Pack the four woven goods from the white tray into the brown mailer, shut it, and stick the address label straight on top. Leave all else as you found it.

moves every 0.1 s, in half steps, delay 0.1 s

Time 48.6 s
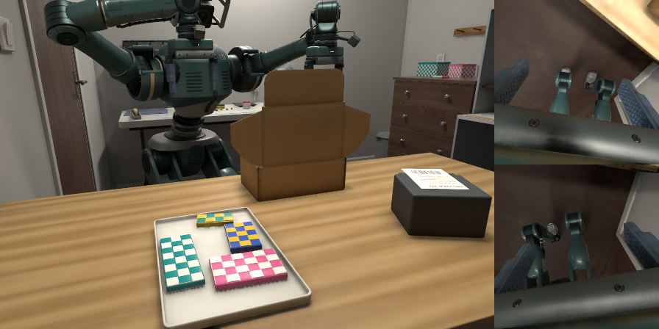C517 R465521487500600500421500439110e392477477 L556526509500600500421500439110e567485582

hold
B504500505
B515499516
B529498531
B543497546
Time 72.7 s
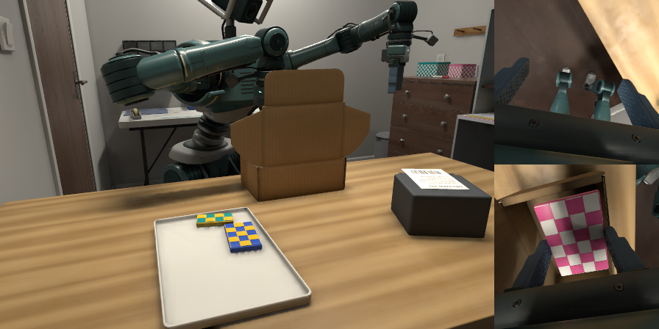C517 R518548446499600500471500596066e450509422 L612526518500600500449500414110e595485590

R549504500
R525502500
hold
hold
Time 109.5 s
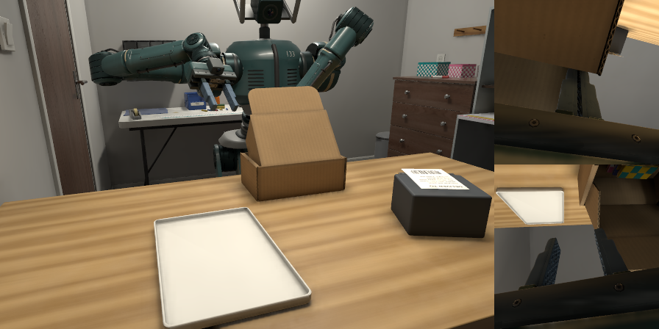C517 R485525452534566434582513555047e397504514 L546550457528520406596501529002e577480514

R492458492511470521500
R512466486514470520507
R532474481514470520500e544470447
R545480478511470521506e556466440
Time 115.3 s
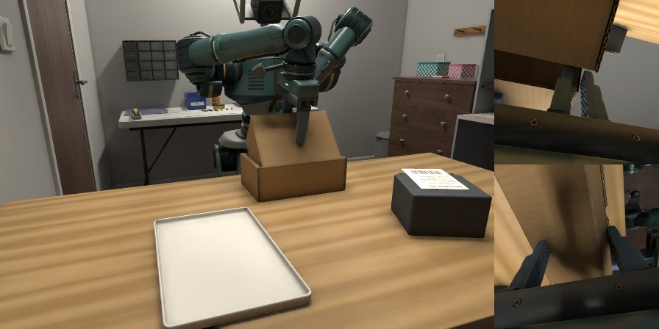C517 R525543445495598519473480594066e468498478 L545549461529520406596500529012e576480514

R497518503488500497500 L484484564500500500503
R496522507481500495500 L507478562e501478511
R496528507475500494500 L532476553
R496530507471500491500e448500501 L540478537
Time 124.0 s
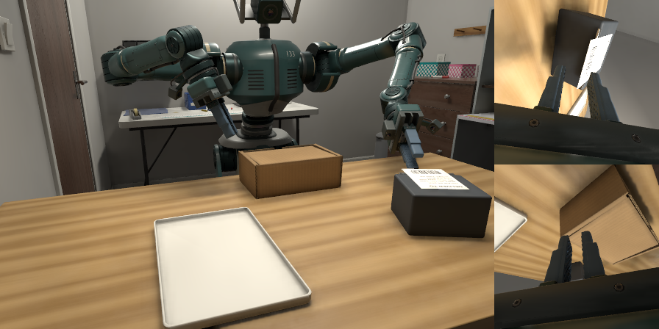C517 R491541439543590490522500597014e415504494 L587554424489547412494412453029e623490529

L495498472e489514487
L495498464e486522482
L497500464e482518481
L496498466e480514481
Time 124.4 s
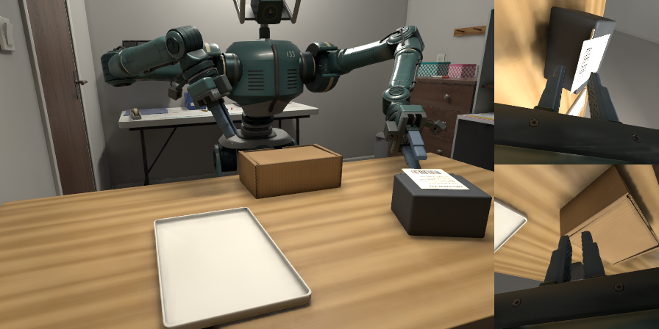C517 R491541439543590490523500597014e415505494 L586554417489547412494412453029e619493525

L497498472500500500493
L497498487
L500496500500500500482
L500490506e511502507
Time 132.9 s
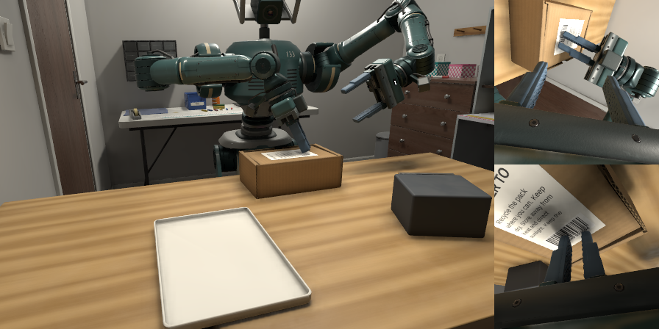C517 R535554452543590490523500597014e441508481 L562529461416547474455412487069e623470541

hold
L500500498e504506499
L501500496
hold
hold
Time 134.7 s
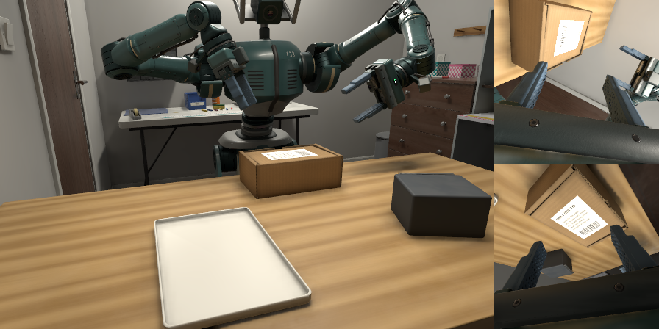C517 R498525453543590490522500597080e414500496 L562529461416547474455412487069e624471541

R477488500501500502500
hold
hold
hold
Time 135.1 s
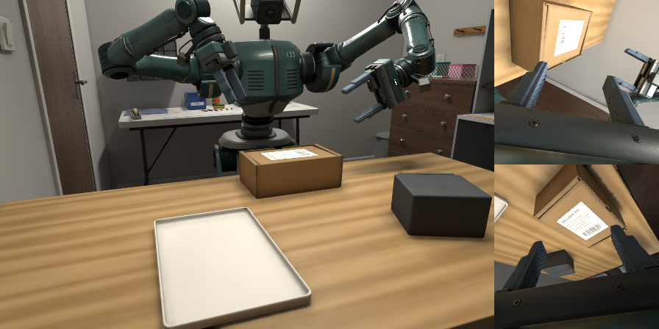C517 R495524453543590490522500598080e413499497 L562530461416547474455412487069e624471541

hold
hold
hold
hold
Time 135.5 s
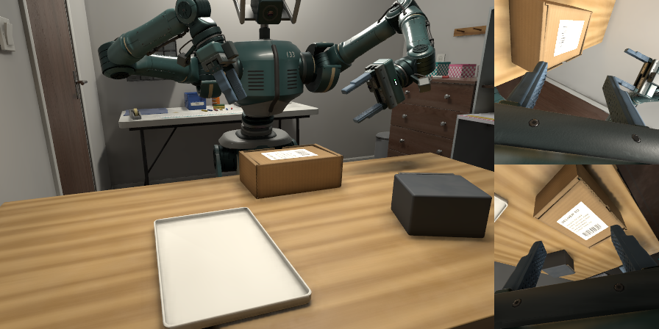C517 R495524453542590490522500597080e413499497 L562529461416547474455412487069e624471541

hold
hold
hold
hold
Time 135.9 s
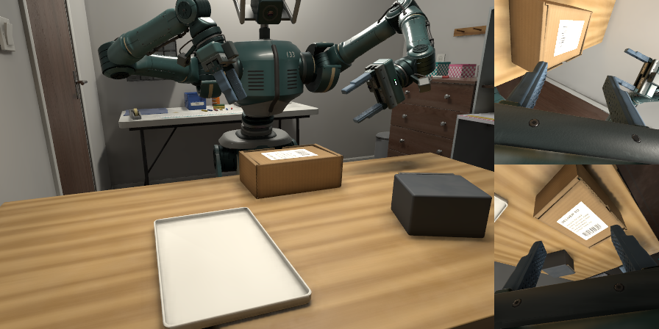C517 R495524453542590490522500597080e413499497 L562529461416547474455412487069e624471541

done
